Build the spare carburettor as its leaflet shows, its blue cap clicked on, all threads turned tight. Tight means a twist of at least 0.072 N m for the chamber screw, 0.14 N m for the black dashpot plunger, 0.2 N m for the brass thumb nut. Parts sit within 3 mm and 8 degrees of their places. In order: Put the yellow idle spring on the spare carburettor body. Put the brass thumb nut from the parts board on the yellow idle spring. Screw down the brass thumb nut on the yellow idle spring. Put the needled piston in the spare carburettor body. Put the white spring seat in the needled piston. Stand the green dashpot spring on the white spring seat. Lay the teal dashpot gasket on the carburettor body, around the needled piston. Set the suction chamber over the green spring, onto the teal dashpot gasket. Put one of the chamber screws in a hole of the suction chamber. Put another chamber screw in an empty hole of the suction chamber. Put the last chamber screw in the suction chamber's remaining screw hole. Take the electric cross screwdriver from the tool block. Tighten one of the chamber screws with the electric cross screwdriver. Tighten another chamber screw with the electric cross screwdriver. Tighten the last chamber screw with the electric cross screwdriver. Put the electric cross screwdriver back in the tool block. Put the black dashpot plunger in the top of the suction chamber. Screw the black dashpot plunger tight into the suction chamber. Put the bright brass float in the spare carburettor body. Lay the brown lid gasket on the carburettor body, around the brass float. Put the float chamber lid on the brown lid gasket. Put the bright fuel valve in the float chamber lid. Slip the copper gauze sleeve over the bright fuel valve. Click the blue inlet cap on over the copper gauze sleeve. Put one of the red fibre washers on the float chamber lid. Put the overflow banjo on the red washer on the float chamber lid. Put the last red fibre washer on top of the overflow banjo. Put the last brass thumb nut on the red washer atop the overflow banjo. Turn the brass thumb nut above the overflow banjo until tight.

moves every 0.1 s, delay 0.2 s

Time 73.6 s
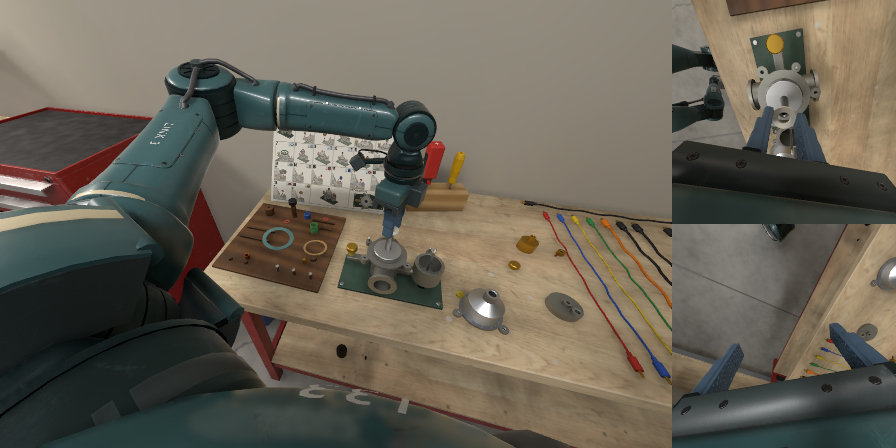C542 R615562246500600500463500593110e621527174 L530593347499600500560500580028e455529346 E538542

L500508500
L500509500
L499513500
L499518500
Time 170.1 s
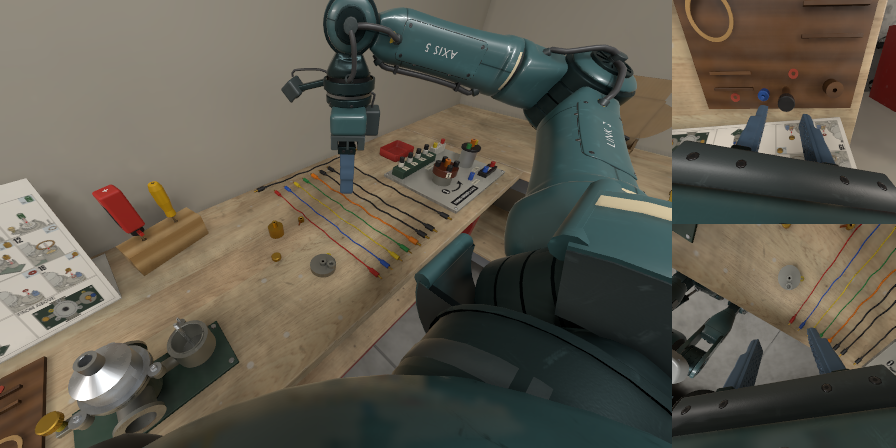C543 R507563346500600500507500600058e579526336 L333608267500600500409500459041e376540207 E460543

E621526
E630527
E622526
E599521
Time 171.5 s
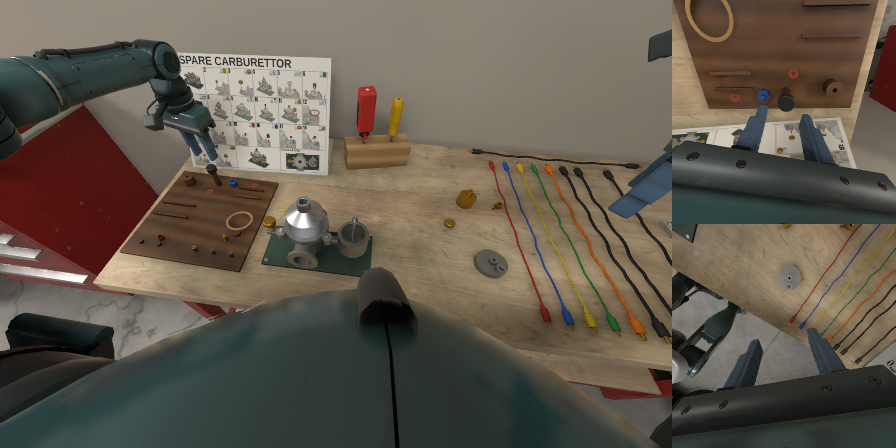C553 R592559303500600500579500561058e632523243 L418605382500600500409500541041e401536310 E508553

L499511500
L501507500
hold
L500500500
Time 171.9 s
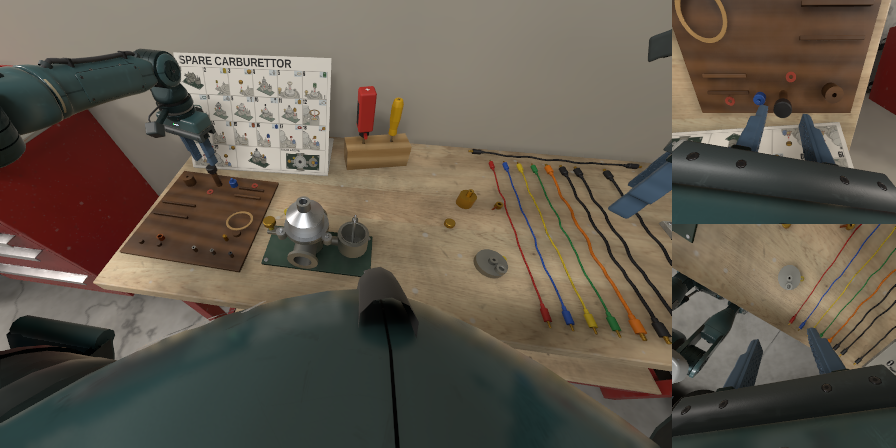C553 R592559303500600500579500561058e633523243 L417609382500600500409500541041e401538310 E508553

hold
L500501500
L500507501
L500513502
L501515501
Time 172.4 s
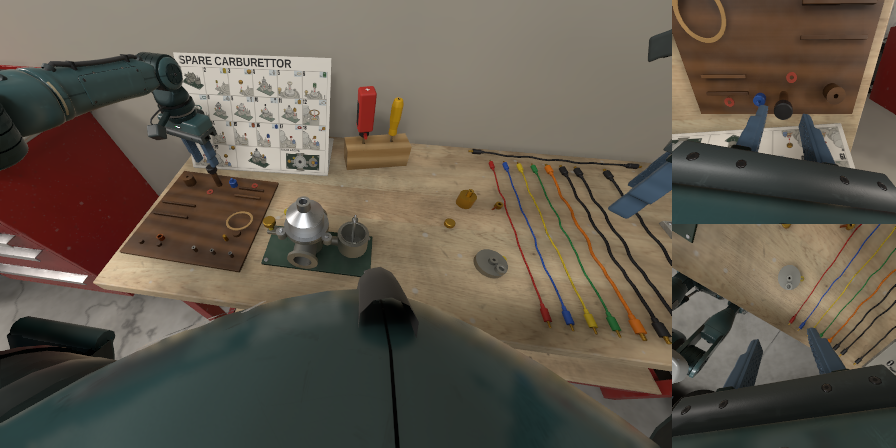C553 R592559303500600500579500561058e632523243 L417610382500600500409500541041e401539310 E508553

L501514500
L500508500
hold
hold
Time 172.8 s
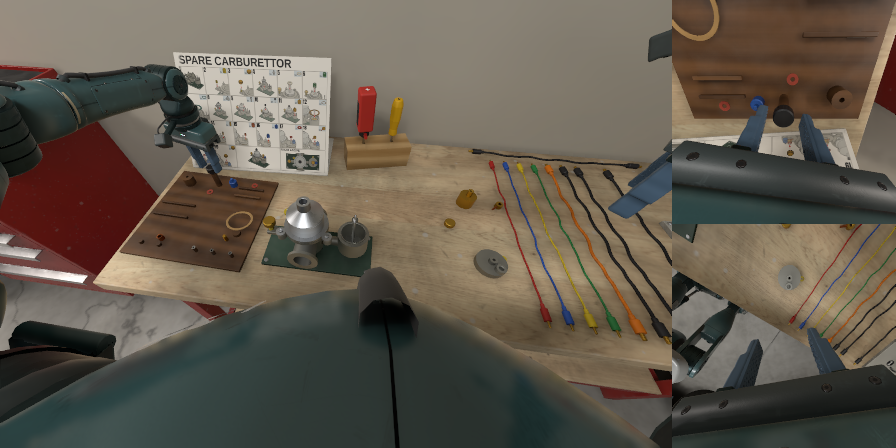C553 R592559303500600500579500561058e632523243 L417616382500600500409500541041e402542311 E508553

L500500500500500500477
hold
hold
hold
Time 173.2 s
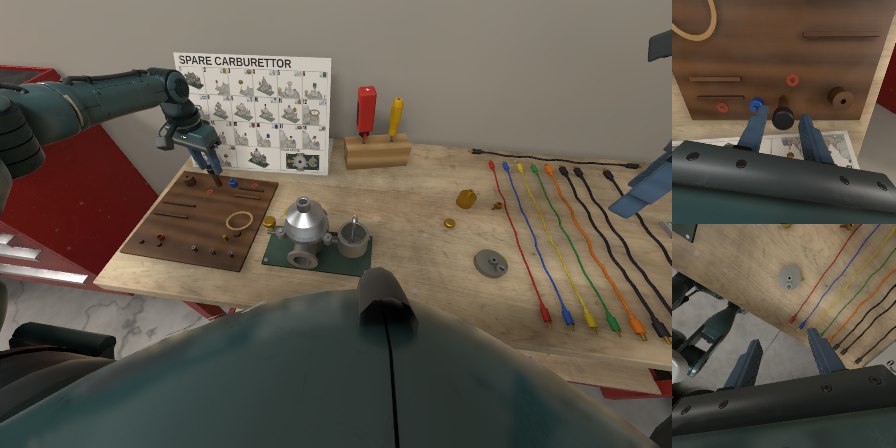C553 R592559303500600500579500561058e632523243 L417616382500600500409500541035e402542311 E508553

hold
hold
L500500500500500500492
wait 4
L500489500
L500477500
L500466500
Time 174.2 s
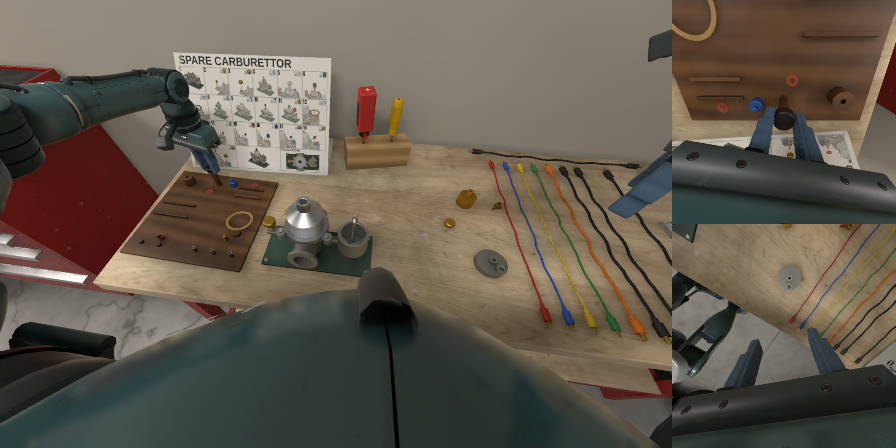C553 R592559303500600500579500561058e632523243 L417616382500600500409500541024e402542311 E508553

L501460500e496481496
L504457497e496477496
L508459493499498500500
L518468486499488500500
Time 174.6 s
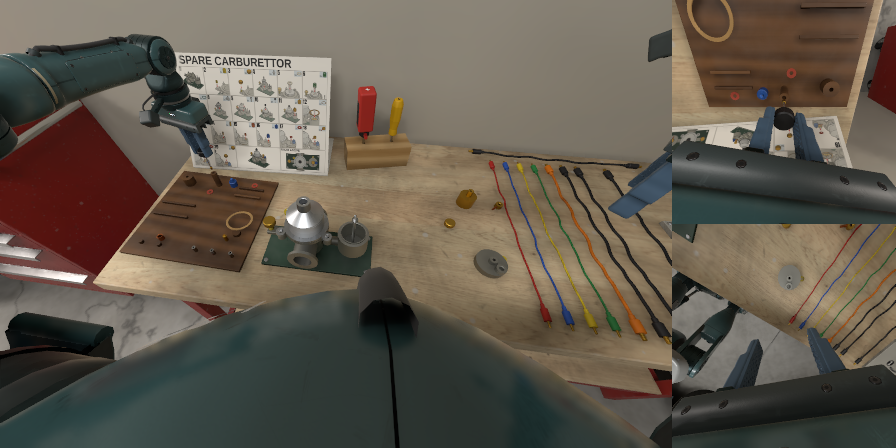C553 R592559303500600500579500561058e633523243 L417600382500600501409500541024e401536309 E508553

L528478478500478500500
L536483472500473500500
L539484470500472499500
L540484469499472499500e497488495
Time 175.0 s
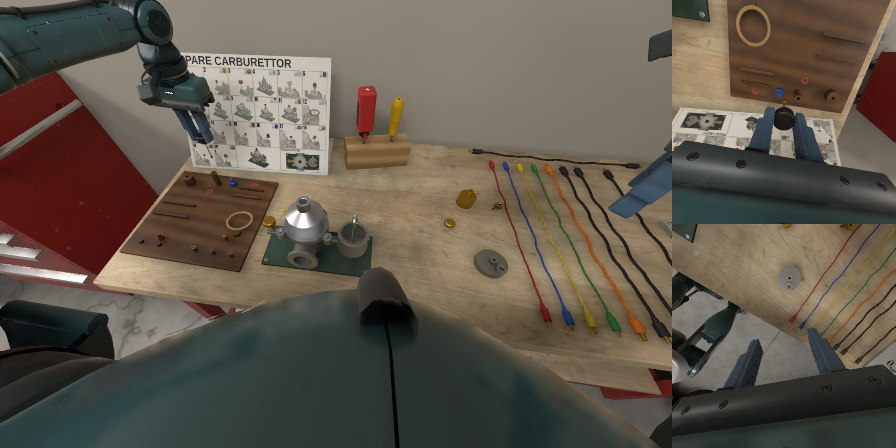C553 R592559303500600500579500561058e633523243 L426588375499600501402499519024e397528306 E508553

L540484469499472499500e500486497
L541484469499471500500
L541484469499471500500
L540484469499472499500
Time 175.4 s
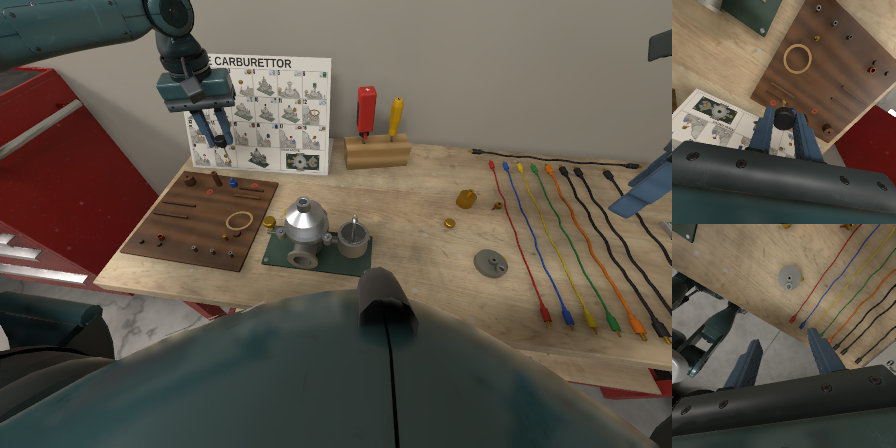C553 R592559303500600500579500561058e632523243 L444581361499600501403499477024e395524303 E508553

L539484470500472499500
L539484470500471500500e514483505
L537485471499471500500e516481505
L535488473499473499500
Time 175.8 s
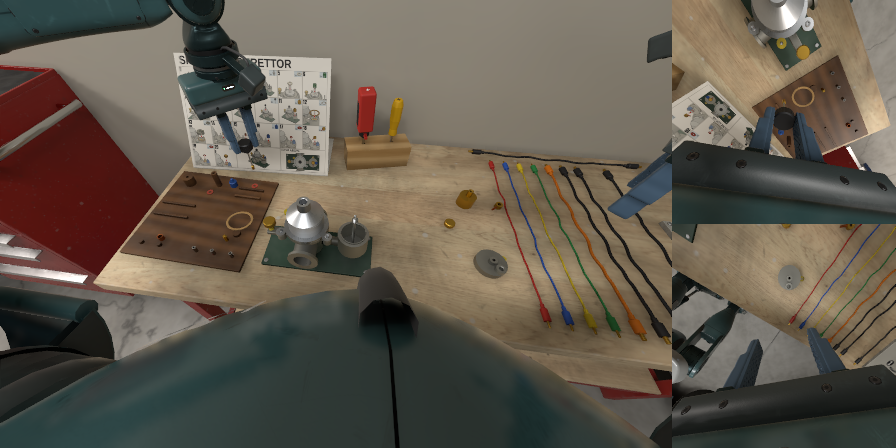C553 R592559303500600500579500561058e633523243 L461574348499600501421500439024e398519304 E508553

L534491474499475499500
L534495473500475500500
L534499474500477500500
L525507481500485500500
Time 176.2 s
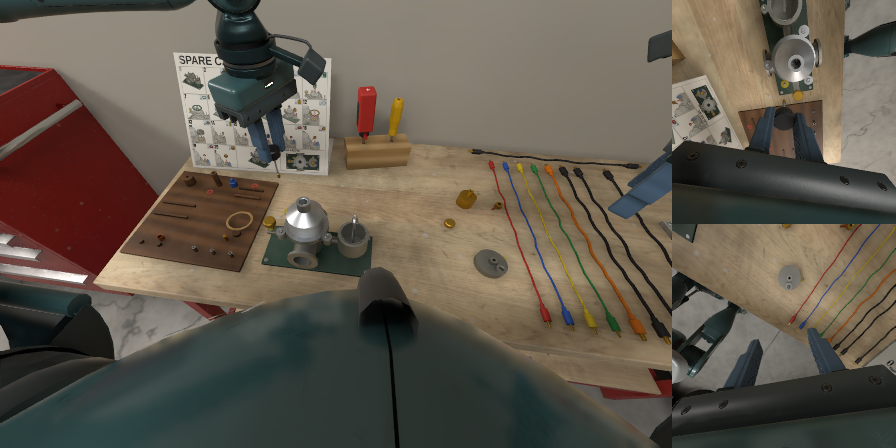C553 R592559303500600500579500561058e633523243 L476569336499600500451500413024e405512307 E508553

L513513490
L505510496499499499500
L501504499e502499500
hold
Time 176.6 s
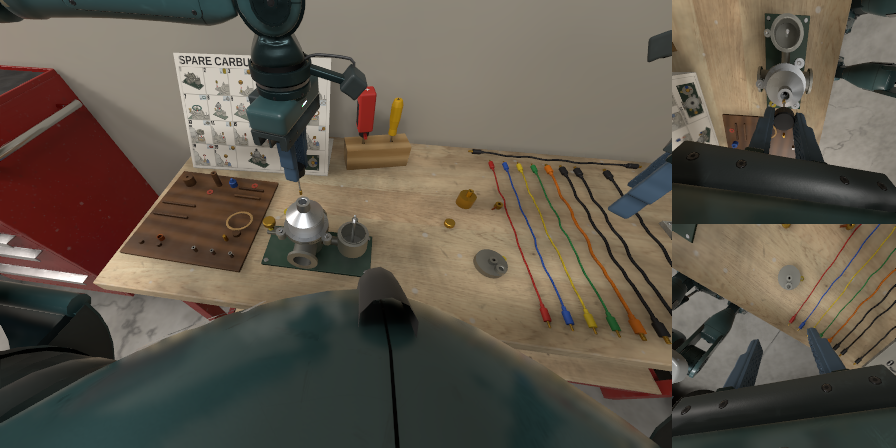C553 R592559303500600500579500561058e632523243 L485572328498600500467500406024e413509310 E508553

hold
L500503500501500501500
L501508500501500502500
L501512500
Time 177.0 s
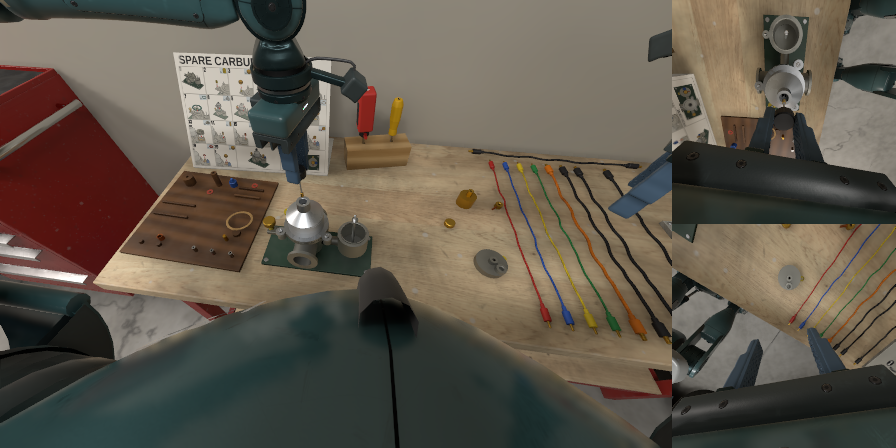C553 R592559303500600500579500561058e632523243 L485573328499600500467500405024e413509310 E508553

L500514500
L499513500
L500512500
L500516500
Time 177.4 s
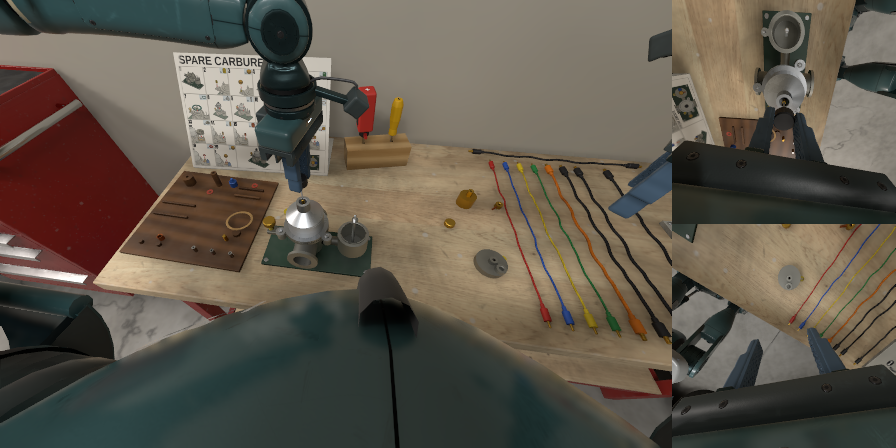C553 R592559303500600500579500561058e633523243 L485578328497600501467500406024e414510311 E508553

L500520500
L500517500
L500512500
L500506500
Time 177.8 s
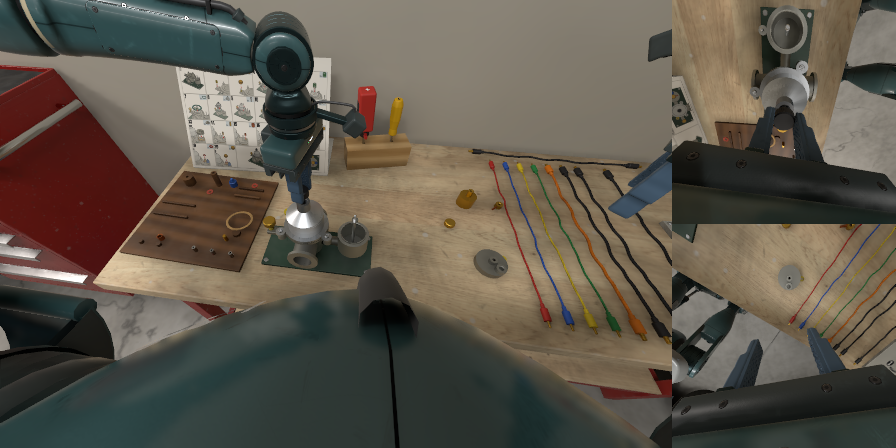C553 R592559303500600500579500561058e632523243 L485585328497600501467500406024e415513313 E508553

hold
hold
L500501501500522500500e500500500
L500501501500544500500
L500501501499552501500
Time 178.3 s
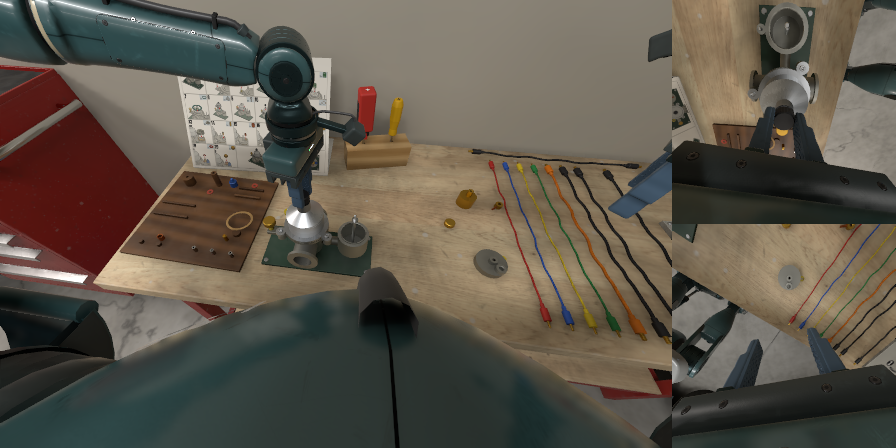C553 R592559303500600500579500561058e632523243 L485587328497600501467500406024e415515313 E508553

L500501501499553501500
L500501501499554501500e499505501
L500501501498553501500
L500501501498553501500
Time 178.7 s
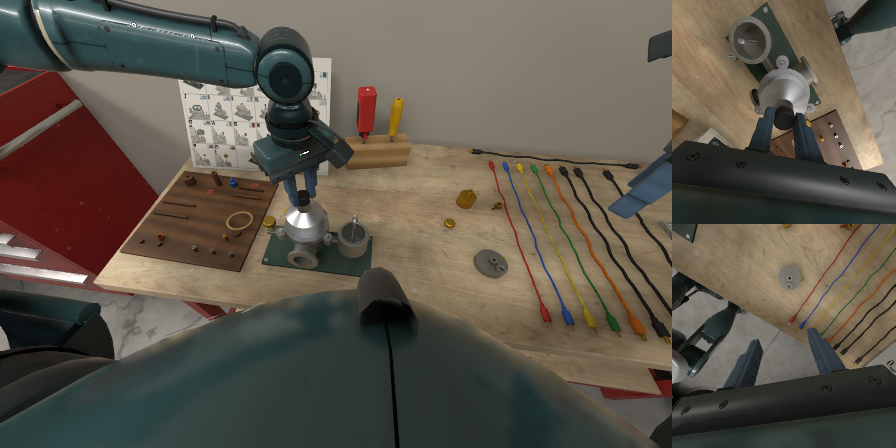C553 R592559303500600500579500561058e633523243 L485587328497600502413498450024e414517314 E508553

L500501501499554501500e500504501
L500501501499553501500
L500501501499553502500
L500501501499554502500e501504502
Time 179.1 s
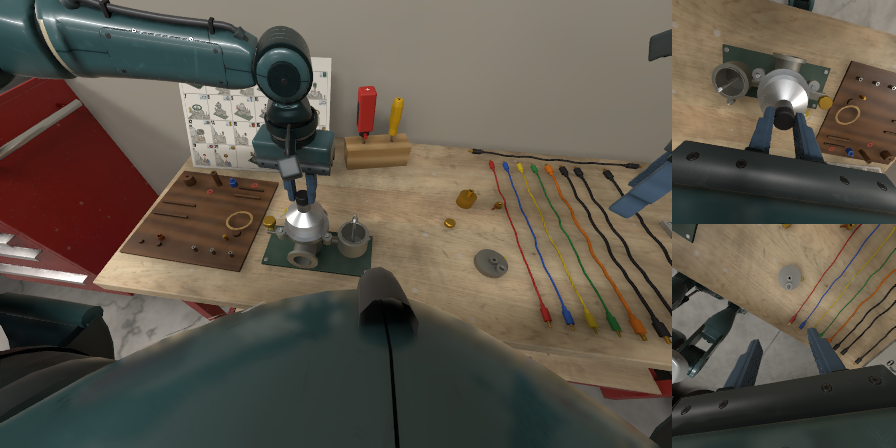C553 R592559303500600500579500561058e633523243 L485587328498600501404497527024e413519314 E508553

L500501501499554501500
L500501501499553501500
L500501501499553501500e500503501
L500501501499553501500
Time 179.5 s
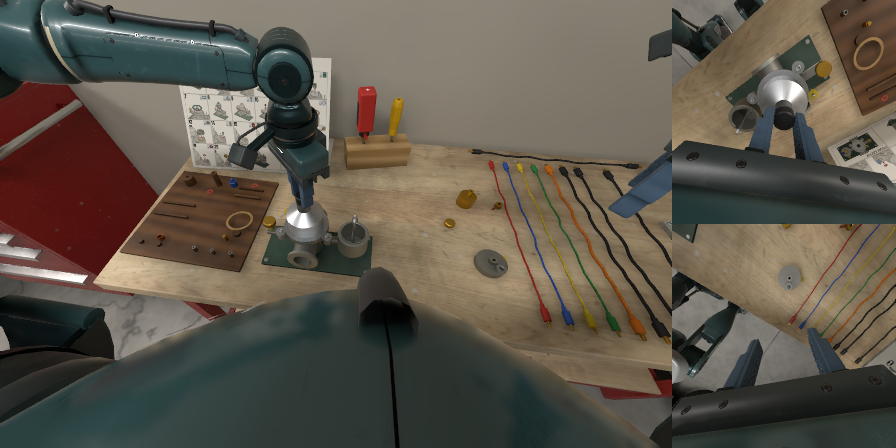C553 R592559303500600500579500561058e633523243 L485587328497600501452498588024e413522315 E508553

L500501501499553501500
L500501501499554501500
L499501501499554501500e500502500
L499501501498553501500
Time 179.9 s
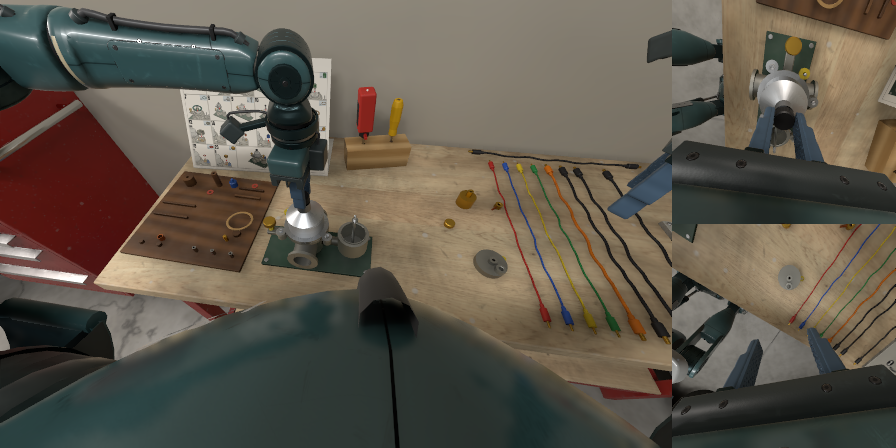C553 R592560303500600500579500561058e633523243 L485588328497600501529500596024e413524315 E508553

L499501501498553501500
L499501501499553501500e502503501
L499500501499553501500
L499500501499553502500
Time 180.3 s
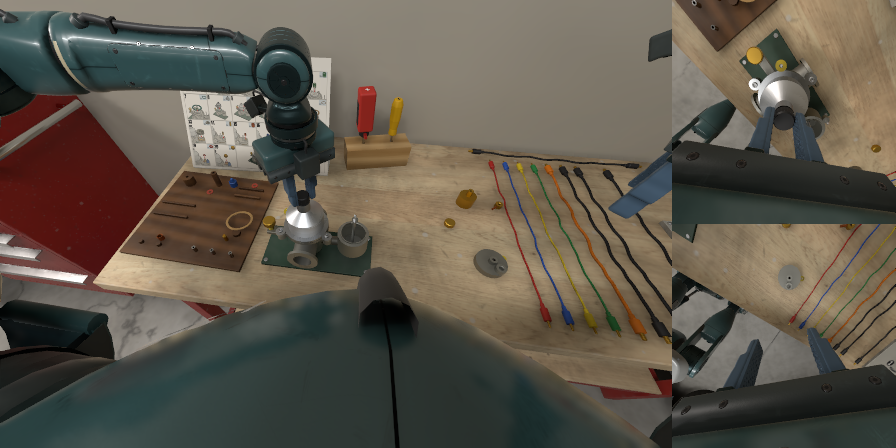C553 R592559303500600500579500561058e632523243 L485587328497600501589502546024e412525315 E508553

L499500501499553502500
L499500501499552502500e502501501
L499500501499552502500
L499500501499553502500
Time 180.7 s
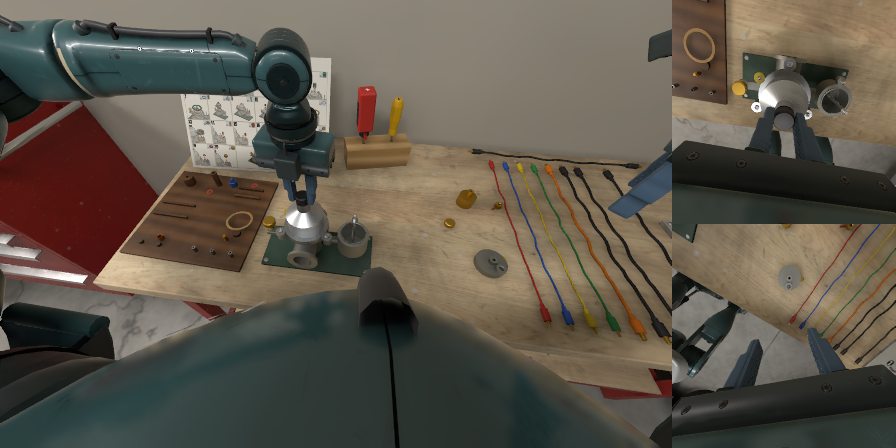C553 R592559303500600500579500561058e632523243 L485588328498600501595502468024e412527315 E508553

L499500501499550501510e502502501
L499500501500531501507
hold
hold
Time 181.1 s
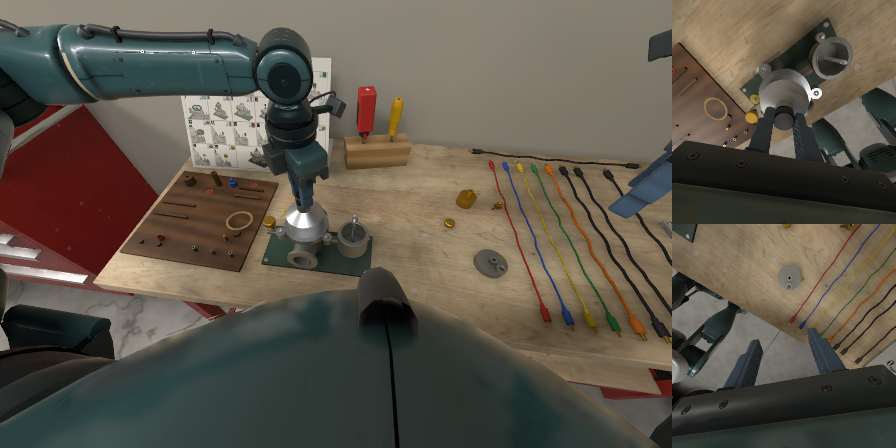C553 R592559303500600500579500561058e632523243 L485588328497600501545502411026e412528315 E508553

hold
hold
L500500500500478500500
L500500500501455499500e500496499
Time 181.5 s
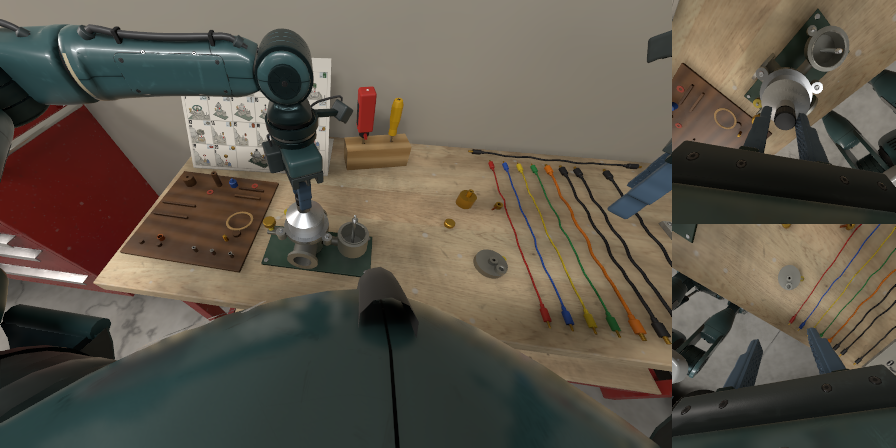C553 R592560303500600500579500561058e633523243 L485588328497600501537502407031e412528315 E508553

L500500500501446499500
L500500500501445500500
L500500500501445500500e501496500
L500500500501446499500
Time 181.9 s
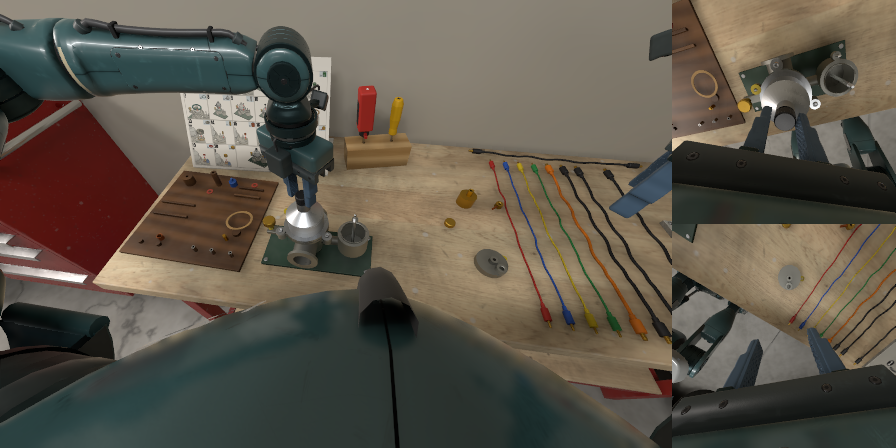C553 R592559303500600500579500561058e632523243 L485587328497600501585503447031e412527315 E508553

L500500499501446499500
L500500499501445499500e500495499
L500500500501445500500
L500500500501446500500
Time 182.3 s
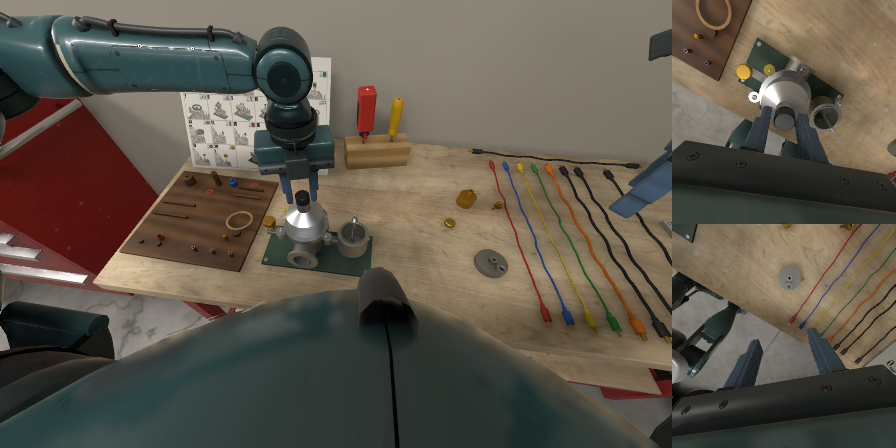C553 R592559303500600500579500561058e632523243 L485588328497600501596503526031e413526315 E508553

L500500500501446500500e502495500
L500500500501445499500
L501500500502445499500
L500500500501446500500e500495499
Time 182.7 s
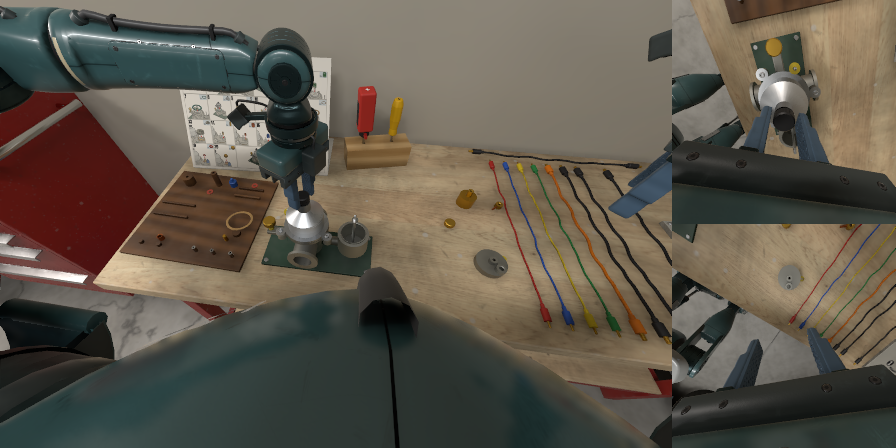C553 R592559303500600500579500561058e633523243 L485588328497600501546501589031e413524315 E508553

L500499500501446500500
L500499500501445499500
L500500500501445499500e501495499
L500500500501446499500
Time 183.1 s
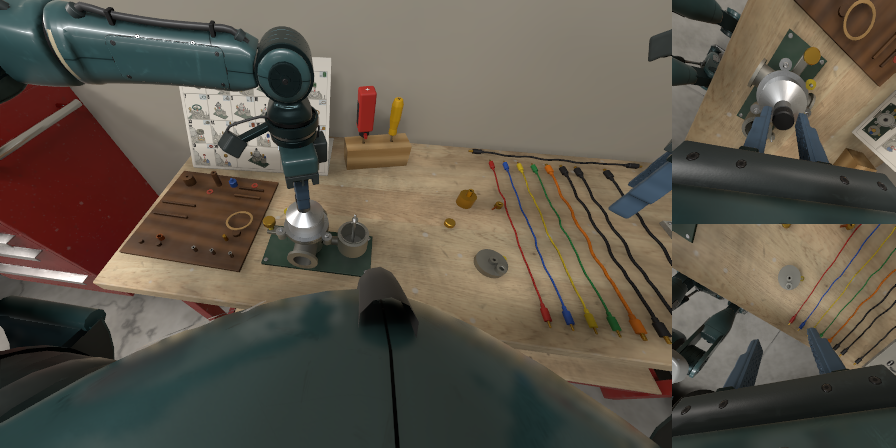C553 R592559303500600500579500561058e632523243 L485587328497600501467498594031e413522315 E508553

L500500500501446500500
L500500500501445500500e501493499
L500500500501445499500
L500500500501446499500
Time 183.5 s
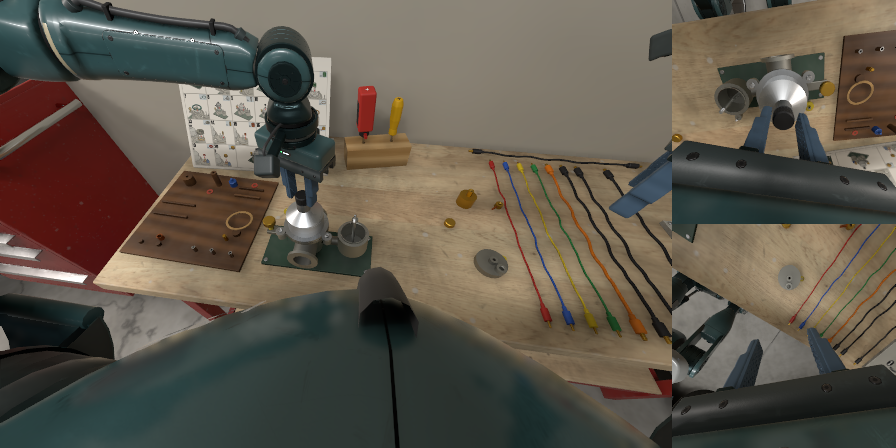C553 R592559303500600500579500561058e632523243 L485587328496600501408496540031e413520314 E508553

L500501500501446499500e501494499
L500500500501445500500
L500499500501445500500
L500500500501446499500e501493498
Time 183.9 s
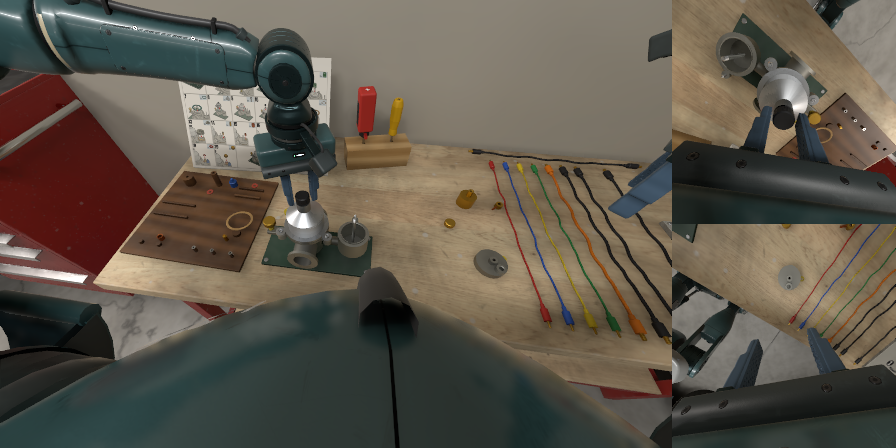C553 R592559303500600500579500561058e633523243 L485588328497600501408497460031e414518314 E508553

L500500500502446499500
L500500500501449500500
L501500500501468500500
hold
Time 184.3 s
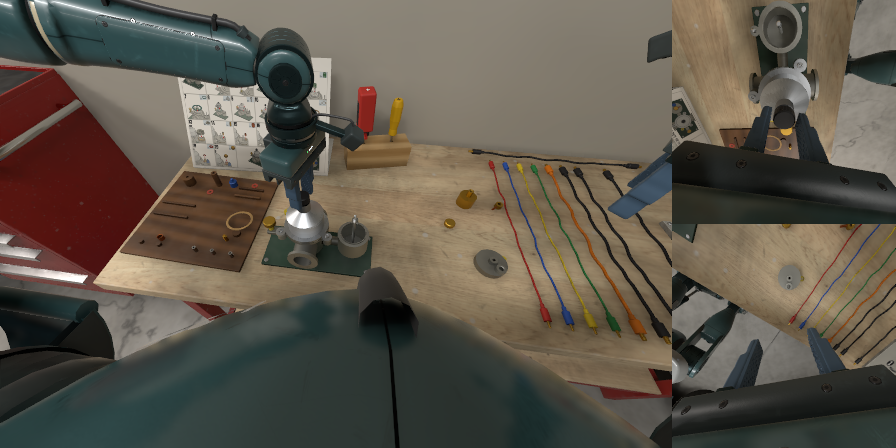C553 R592559303500600500579500561058e633523243 L485588328497600501466500406031e415515313 E508553

L500500500500499500500
L499500500500500500487
hold
hold
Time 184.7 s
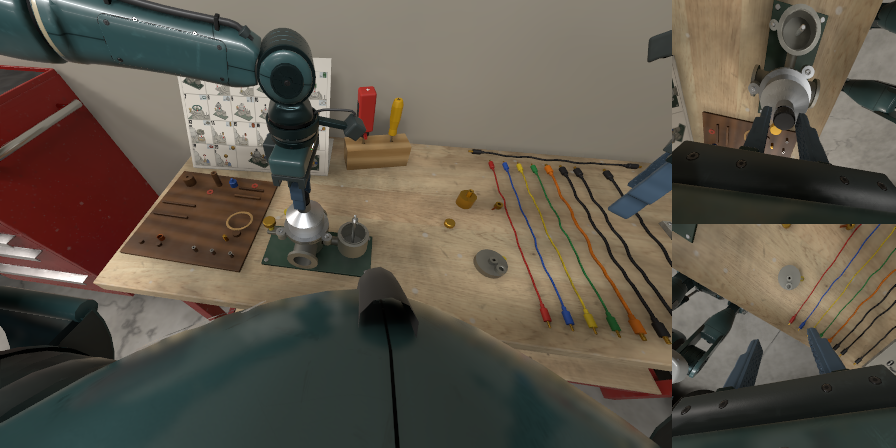C553 R592559303500600500579500561058e633523243 L485588328496600501485501401031e415514313 E508553

hold
L500500500500504500500
L500500500499523500492
L500500500499543500500e498503500
L500500500499552500500
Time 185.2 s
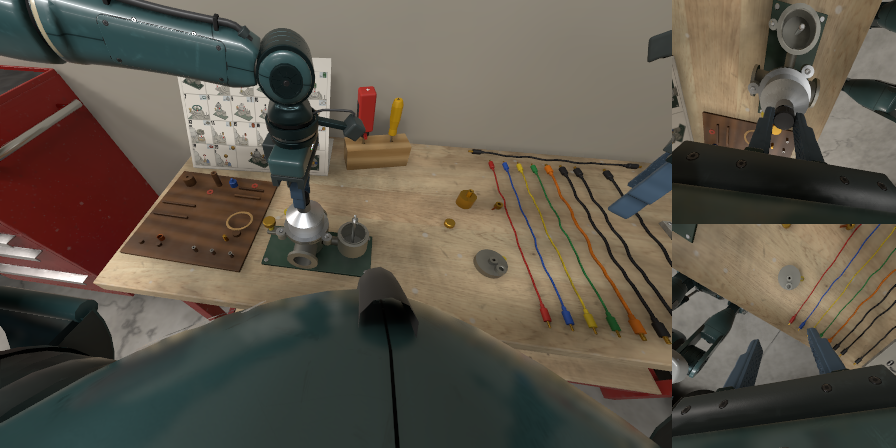C553 R592559303500600500579500561058e632523243 L485588328496600501483500402024e415514313 E508553

L500500500498553501500
L500500500498554501500
L500500500498554501500e500503501
L499500500498554502500
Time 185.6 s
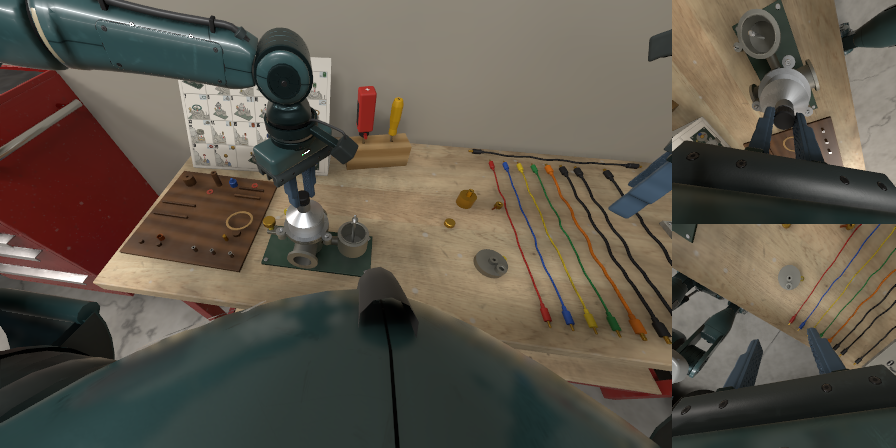C553 R592559303500600500579500561058e633523243 L485588328497600502422499437024e414517314 E508553

L499500500499554502500
L499500500499554502500
L499500500499554502500e501502501
L499500500499554502500
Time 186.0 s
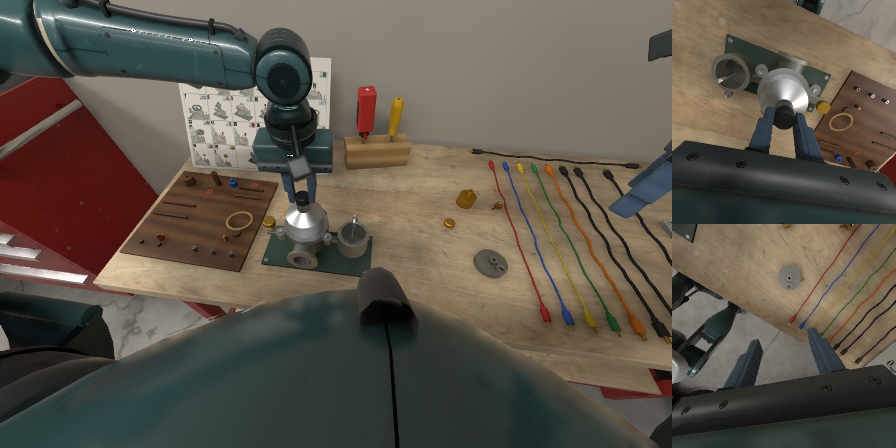C553 R592559303500600500579500561058e632523243 L485588328498600501401498513024e413519314 E508553

L499500500499554502500
L499500500499554502500
L498500500499554502500e501502501
L498500500499554502500
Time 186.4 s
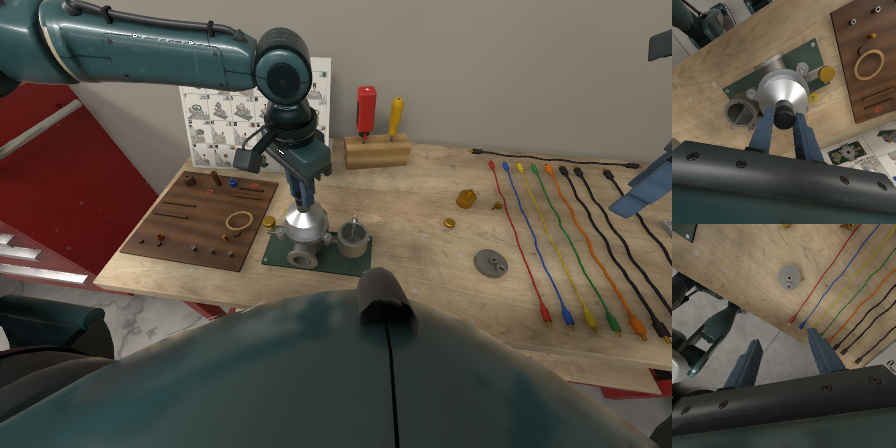C553 R592559303500600500579500561058e632523243 L485588328498600501442498581024e413522314 E508553

L498500500499554501500
L498500500499554501500e499503500
L498500501499554502500
L498500501499554502500
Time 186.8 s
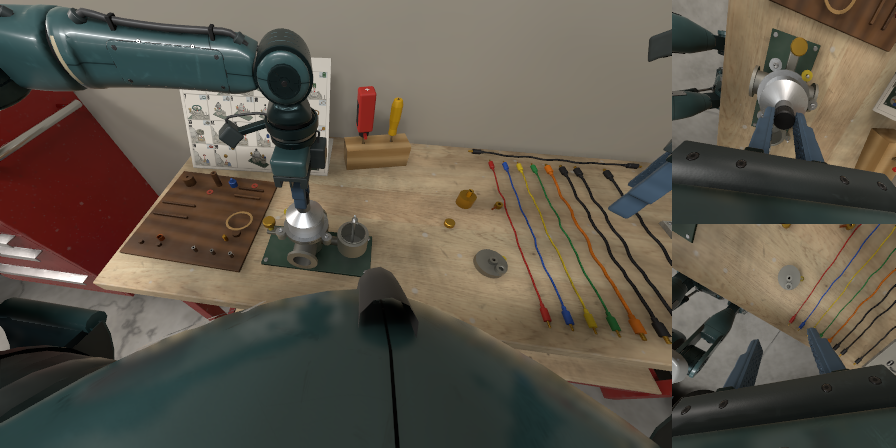C553 R592559303500600500579500561058e632523243 L485588328498600501519499598024e413524315 E508553

L498500501499554502500e501502501
L498500501499554501500
L498500501498554502500
L498500501499554502500e502503501
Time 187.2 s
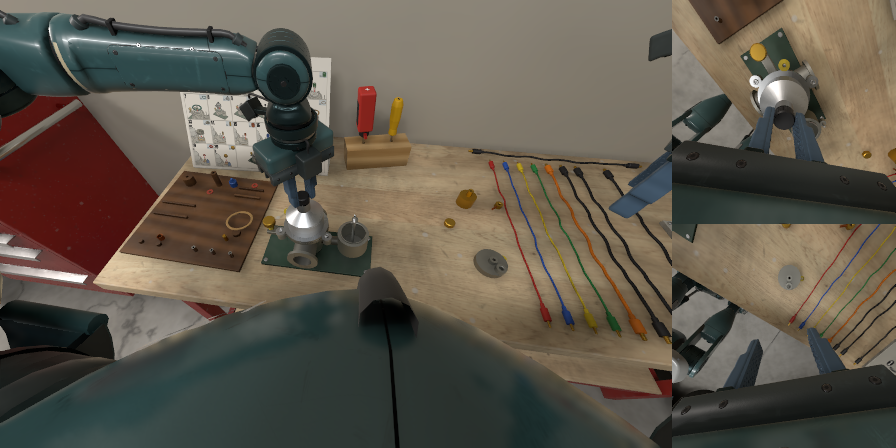C553 R592559303500600500579500561058e632523243 L485588328497600502584501554024e412525315 E508553

L498500501499553502500
L499500501499553502500e502501501
L499500501499554502500
L499500501499554501500
